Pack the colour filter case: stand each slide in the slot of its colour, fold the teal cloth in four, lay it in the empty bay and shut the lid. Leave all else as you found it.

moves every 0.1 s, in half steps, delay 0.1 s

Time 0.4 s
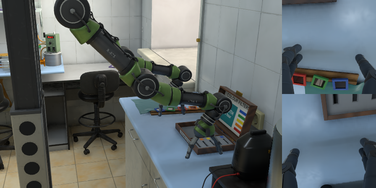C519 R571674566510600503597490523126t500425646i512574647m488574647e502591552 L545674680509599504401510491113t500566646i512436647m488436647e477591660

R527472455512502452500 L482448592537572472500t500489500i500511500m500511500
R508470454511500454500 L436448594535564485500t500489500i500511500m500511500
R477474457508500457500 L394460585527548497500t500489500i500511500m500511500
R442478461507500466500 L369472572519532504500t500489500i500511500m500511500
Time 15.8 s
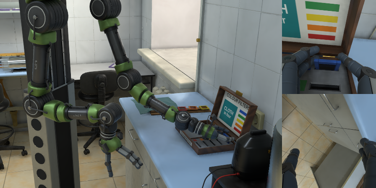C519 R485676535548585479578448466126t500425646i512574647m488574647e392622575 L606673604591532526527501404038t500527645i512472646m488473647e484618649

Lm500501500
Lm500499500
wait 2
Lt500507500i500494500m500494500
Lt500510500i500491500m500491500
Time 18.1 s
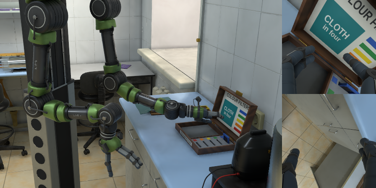C519 R485676535548585479578448466126t500425646i512574647m488574647e392622575 L593662634581543539558449436061t500540645i512462646m488461646e464624664

L429486619424444500500
L427486618426442502500
L425484614428440501500
L425484611432436503500
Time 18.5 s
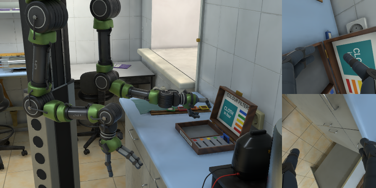C519 R485676535548585479578448466126t500425646i512574647m488574647e392622575 L581660656568563538571431488061t500540645i512462646m488461646e452624670

L424484608435434508500
L425486606438432512500
L426490605443432519500
L430496607448432522500
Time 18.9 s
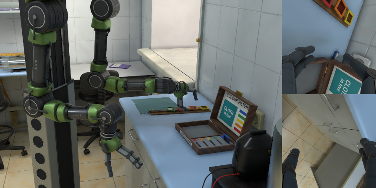C519 R485676535548585479578448466126t500425646i512574647m488574647e392622575 L567658675551580531568440543061t500540645i512462646m488461646e443624671

L434502608452432527500
L437510610452432527500
L437520610452430527500
L438534603452434523500
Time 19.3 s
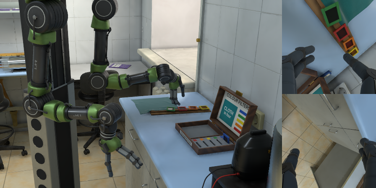C519 R485676535548585479578448466126t500425646i512574647m488574647e392622575 L555659693528594519547469583061t500540645i512462646m488461646e445624668

L446542580460442516500
L459542555471456509500
L473536528485474504500
L485524514494488501500
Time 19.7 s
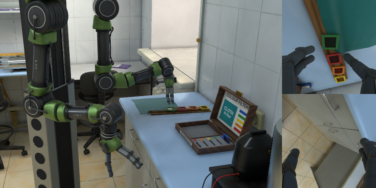C519 R485676535548585479578448466126t500425646i512574647m488574647e392622575 L545666708514599500516497599061t500540645i512462646m488461646e452624667

hold
L496504502
hold
hold
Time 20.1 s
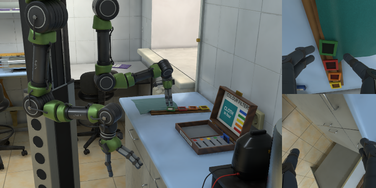C519 R485676535548585479578448466126t500425646i512574647m488574647e392622575 L543669709514599499511500599061t500540645i512462646m488461646e452624667

hold
L498526499504498501500
L498550496510496500500t500499500i500501500m500501500
L496558495i500500501
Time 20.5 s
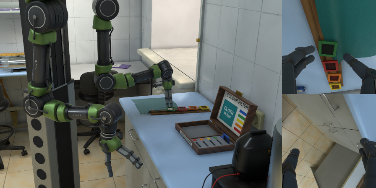C519 R485676535548585479578448466126t500425646i512574647m488574647e392622575 L543671709514599500510499599061t500540645i512462646m488461646e452624667

L497544498t500497500i500502500m500503500
L497528500t500496500i500503500
L497516500t500498500i500502500
L497508500t500496500i500503500m500503500
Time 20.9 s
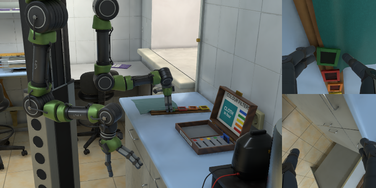C519 R485676535548585479578448466126t500425646i512574647m488574647e392622575 L543679709514599503509495599056t500537645i512464646m488463646e450624667

Lt500501500i500500501m500501500
hold
Lt500495500i500505500m500505500
Lt500495500
Li500505500m500505500
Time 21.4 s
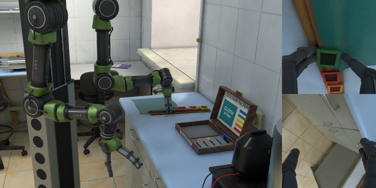C519 R485676535548585479578448466126t500425646i512574647m488574647e392622575 L543680709514599503509495599054t500536645i512465647m488465647e450624667

Lt500499500i500505500m500501500
Lt500501500i500505500
Lt500497500i500502500m500502500
Lt500492499i500504499m500505499
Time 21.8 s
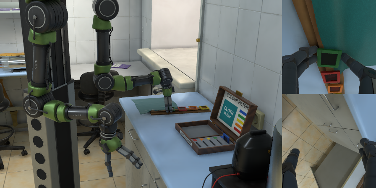C519 R485676535548585479578448466126t500425646i512574647m488574647e392622575 L543680709514599503509496599048t500533645i512469647m488468647e450624667

Lt500488498i500506499m500508499
hold
Li500508498m500509498
hold
hold
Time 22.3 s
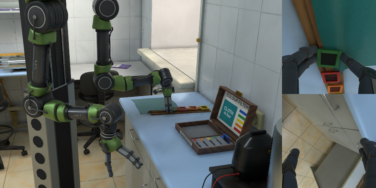C519 R485676535548585479578448466126t500425646i512574647m488574647e392622575 L543680709514599503509495599045t500531645i512469647m488469647e450624667

hold
L498484499
L502466497503504500500
L517440475514524498500
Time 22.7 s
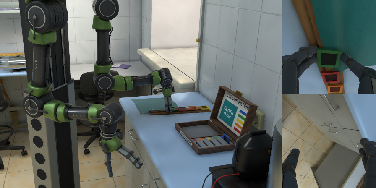C519 R485676535548585479578448466126t500425646i512574647m488574647e392622575 L543679709514599503509495599045t500531645i512469646m488469646e450624667

L533424450528546495500
L545426419541562490500
L549440402548566484500
L550458391550566481500
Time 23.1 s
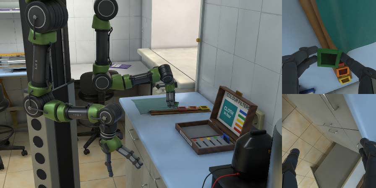C519 R485676535548585479578448466126t500425646i512574647m488574647e392622575 L548668702518597514531481593045t500531645i512469646m488469646e447624667

L550468386552566478500
L554478384554566479500
L559486385554566482500
L563494386556564486500
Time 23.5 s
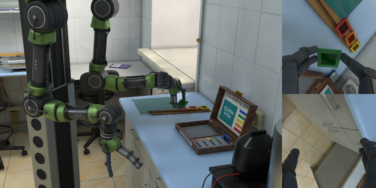C519 R485676535548585479578448466126t500425646i512574647m488574647e392622575 L558661683538586533559450563045t500531645i512469646m488469646e442624671

L566500385560564491500
L566504385564564496500
L564508384567562498500
L563510383569560499500
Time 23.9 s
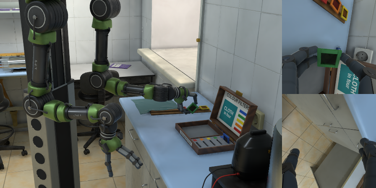C519 R485676535548585479578448466126t500425646i512574647m488574647e392622575 L570660663558569543571431515045t500531645i512469646m488469646e447624672

L559510380570558501500
L555512380574556503500
L551512379575554501500
L546514378575552501500
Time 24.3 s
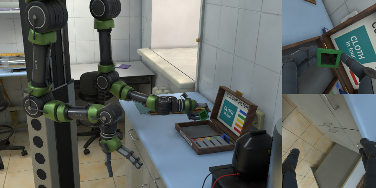C519 R485676535548585479578448466126t500425646i512574647m488574647e392622575 L582661641574550546567438460045t500531645i512469646m488469646e457624667

L543516376576552500500
L539520376576550500500
L533524379574548498500
L524526397564540499500
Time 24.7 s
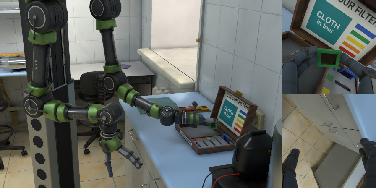C519 R485676535548585479578448466126t500425646i512574647m488574647e392622575 L590663619587529539548467418045t500531645i512469646m488469646e467623660

L516526421549532500500
L509522452530520499500
L504516476516512501500
L501510491
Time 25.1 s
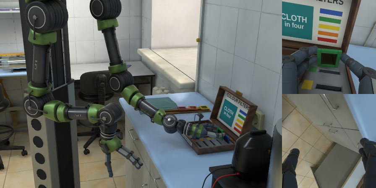C519 R485676535548585479578448466126t500425646i512574647m488574647e392622575 L594668603594517528529497404045t500531645i512469646m488469646e475621653

L500502497502502501500
hold
hold
L496502502498500499500
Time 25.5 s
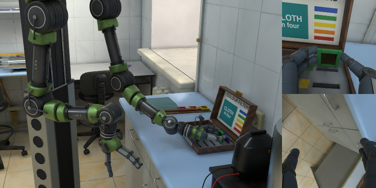C519 R485676535548585479578448466126t500425646i512574647m488574647e392622575 L594669602595517527527500404045t500531645i512469646m488469646e476621652

L494506501500502497500
L494508501
L494506501
L497504500
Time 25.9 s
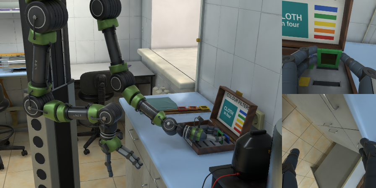C519 R485676535548585479578448466126t500425646i512574647m488574647e392622575 L594670602595516526526500403045t500531645i512469646m488469646e476621652

L497504500
L499506502
L499510502
L499510502
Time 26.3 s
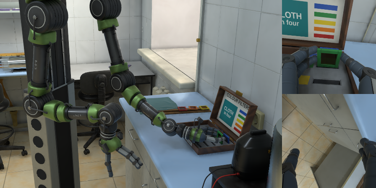C519 R485676535548585479578448466126t500425646i512574647m488574647e392622575 L593671601595516526526500403045t500531645i512469646m488469646e477621651

L499510502
hold
hold
hold
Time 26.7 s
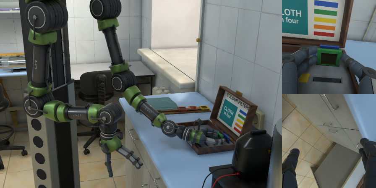C519 R485676535548585479578448466126t500425646i512574647m488574647e392622575 L593673602595516526526500403046t500532645i512469646m488469647e478620651

Lt500492498i500506499m500506499
Lt500497500i500502500m500502500
Lt500501500i500499500m500499500
Lt500502500i500498500m500498500
Lt500503500i500497500m500497500
Lt500504500i500496500m500496500
Li500497500
hold
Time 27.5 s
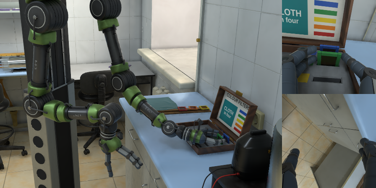C519 R485676535548585479578448466126t500425646i512574647m488574647e392622575 L593673601595516526526500403053t500536645i512465647m488465647e478620650

L497496500t500503500i500497500m500497500
L490480500m500498500
L482462505494496501500t500503500i500497500m500497500
L484448540473482503500
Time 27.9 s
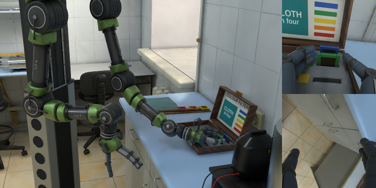C519 R485676535548585479578448466126t500425646i512574647m488574647e392622575 L593672601595516526526500404059t500538645i512463647m488463647e477620651

L490444584448468505500
L496452617429456507500
L496462631422450504500
L493470632420446503500
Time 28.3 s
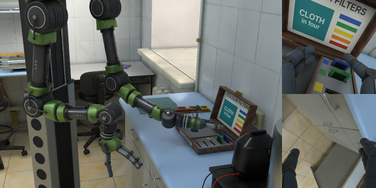C519 R484676535548585479578448466126t500425646i512574647m488574647e392622575 L591663616588529537545472415062t500540645i512461647m488461647e469623658

L490474630420442500500
L486476627419440497500
L485476626419438494500
L485478626421436491500
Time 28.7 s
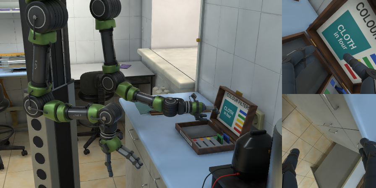C519 R485676535548585479578448466126t500425646i512574647m488574647e392622575 L589659639574550545567439458062t500540645i512461647m488461647e464624663

L486478625424434490500
L490480625426430490500
L492482626430426492500
L501488628435422496500
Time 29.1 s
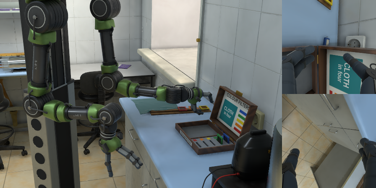C519 R485676535548585479578448466126t500425646i512574647m488574647e392622575 L587656661559568543568429519062t500540645i512461647m488461647e461624666

L508494628440420499500
L520500629443420504500
L526506630446420511500
L531514629445422515500
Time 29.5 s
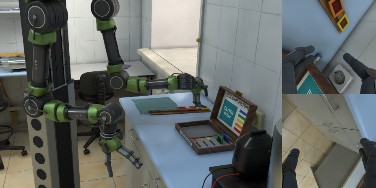C519 R485676535548585479578448466126t500425646i512574647m488574647e392622575 L588656684539584538546447571062t500540645i512461647m488461647e471623665

L530520628446424518500
L526528623444426514500
L517534615445426508500
L508540593453436504500
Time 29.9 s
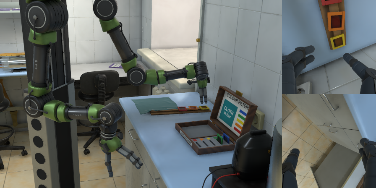C519 R485676535548585479578448466126t500425646i512574647m488574647e392622575 L593661705517597519509480597062t500540645i512461647m488461647e493617670

L499540568466450500500
L495536538481468499500
L496526517491484499500
L498514503
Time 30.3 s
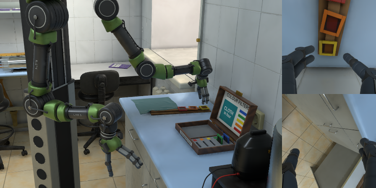C519 R485676536548585479578448466126t500425646i512574647m488574647e392622575 L593668717513599503480499598062t500540645i512461647m488461647e505610679

hold
L497500498500500500500
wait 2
L497498500
hold
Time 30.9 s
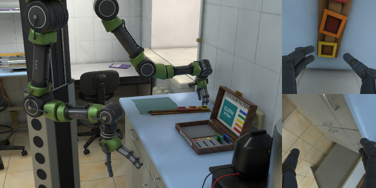C519 R485676535548585479578448466126t500425646i512574647m488574647e392622575 L593670717513599502479500598062t500540645i512461647m488461647e505609679

L498510499
L502534494501502498500
L503550495t500499500i500501500m500501500
L502548497
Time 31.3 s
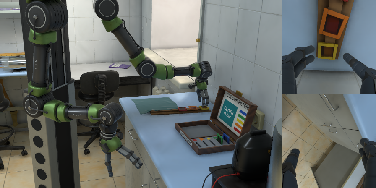C519 R485676535548585479578448466126t500425646i512574647m488574647e392622575 L594673716513599503480500598062t500540645i512461647m488461647e506609679

L501534498t500498500
L498520499t500495500i500504500m500504500
Lt500498500i500502500m500502500
L496502499t500494499i500505499m500505499
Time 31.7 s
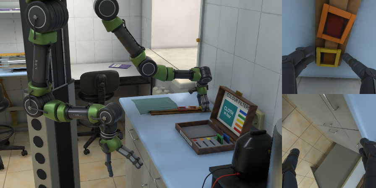C519 R485676535548585479578448466126t500425646i512574647m488574647e392622575 L594680716514599503480500598057t500537645i512463647m488463647e507608679

Lt500501500i500501500m500501500
Lt500495500i500505500m500505500
Lt500496500m500505500
Lt500495500i500505500m500505500
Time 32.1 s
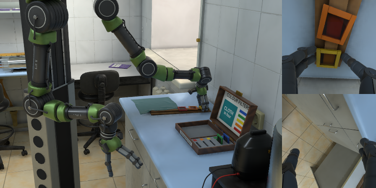C519 R485676535548585479578448466126t500425646i512574647m488574647e392622575 L594680716514599503480500598050t500534645i512467646m488466646e507608679

Lt500501500i500500501m500501500
Lt500497500i500502500m500502500
Lt500493498i500505499m500505499
Lt500489498i500508499m500507499
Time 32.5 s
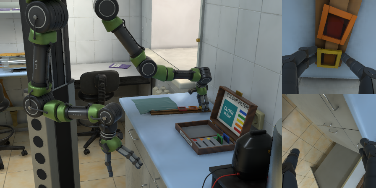C519 R485676535548585479578448466126t500425646i512574647m488574647e392622575 L594680716514599503480500598048t500533645i512468647m488468647e507608679

Lm500508499
Li500508498m500509498
Lt500491498
hold
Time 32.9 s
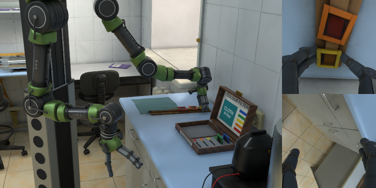C519 R485676535548585479578448466126t500425646i512574647m488574647e392622575 L594680716514599503480500598045t500531645i512468647m488468646e507608679

Lm500508499
hold
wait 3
L497496498
hold
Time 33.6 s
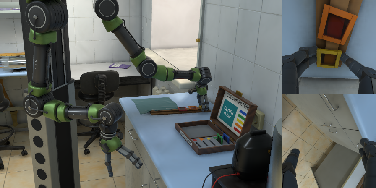C519 R485676535548585479578448466126t500425646i512574647m488574647e392622575 L594680716514599503480500598045t500531645i512469646m488468647e507608679

hold
hold
L498482499
L497464493503504500500
L495440469517522500500
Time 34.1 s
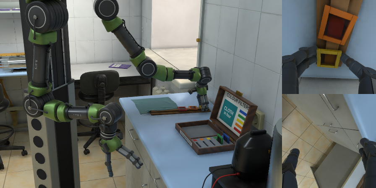C519 R485676535548585479578448466126t500425646i512574647m488574647e392622575 L594679716514599503480500598045t500531645i512469646m488468647e507609679

L489426439536544501500
L479428407550562498500
L472436387557572496500
L464450374558578494500
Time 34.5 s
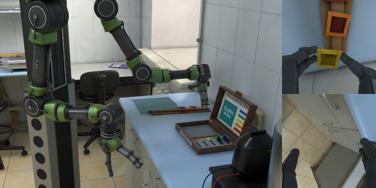C519 R485676535548585479578448466126t500425646i512574647m488574647e392622575 L593668708516597516501483599045t500531645i512469646m488468647e498614672

L459458366555580495500
L459468364554582496500
L463476364553584498500
L472488366555586502500
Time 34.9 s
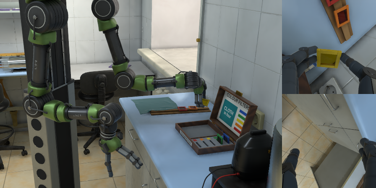C519 R485676535548585479578448466126t500425646i512574647m488574647e392622575 L587660685532587537543452576045t500531645i512469646m488468647e477622665

L478496367557584506500
L489502370562582509500
L495508372566578510500
L501512374569574509500
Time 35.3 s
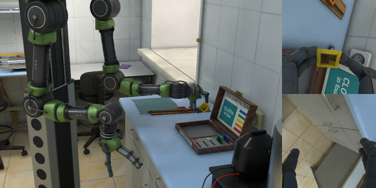C519 R485676535548585479578448466126t500425646i512574647m488574647e392622575 L584658662550574545572436526045t500531645i512469646m488468647e463624665

L504516376572572509500
L504516376573568507500
L505518374575566504500
L505518371575564501500
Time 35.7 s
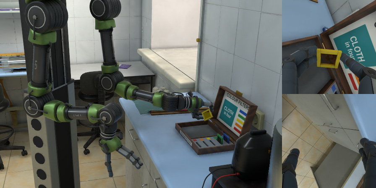C519 R485676535548585479578448466126t500425646i512574647m488574647e392622575 L585660641567557548574443465045t500531645i512469646m488468647e462624664

L501522369574562498500
L497524368574560496500
L493528371573556493500
L490530388562548492500
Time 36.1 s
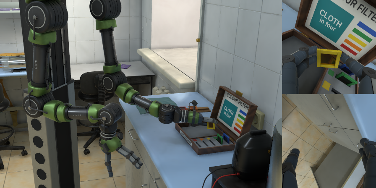C519 R485676535548585479578448466126t500425646i512574647m488574647e392622575 L586663618584535542552470420045t500531645i512469646m488468647e466624660

L490528413549538493500
L492524445529524496500
L495518469516514499500
hold
